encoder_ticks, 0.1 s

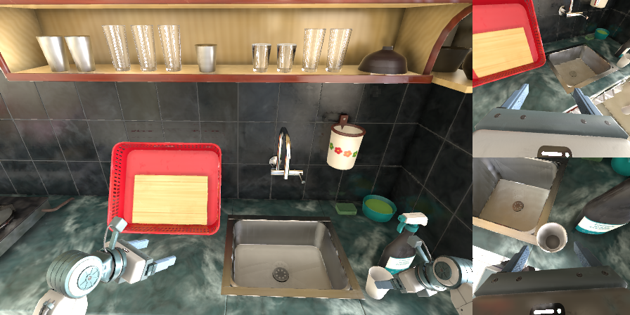R joints 13 35 87 48 -71 155, 627 -461 272, 50 20 -85, 38 -93 0, 92. L joints 7 18 125 37 -76 167, 572 225 435, 71 -40 -57, -50 -87 -1, 92. Torso joints 940. Head 2 29. Camera 144 2 960, 87 3 -49, 3 -100 0
2197,2451,3032,2597,1244,3809,92,2131,2256,3466,2474,1181,3947,92,940,2069,2377

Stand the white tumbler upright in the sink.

2220,2418,2984,2573,1257,3779,92,2131,2256,3466,2474,1181,3947,92,940,2069,2378
